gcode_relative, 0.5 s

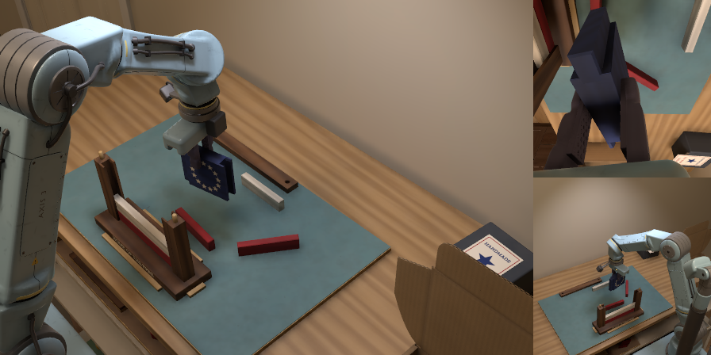R 505 119 203, 0 0 -100, 97 24 0, 24. Camera -36 -721 1026, 46 58 -67, 75 -66 -6

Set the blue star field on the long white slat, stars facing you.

G91 G1 X-79.1 Y72.5 Z42.4 A-0.2 B-0.2 C-9.9 S0.0
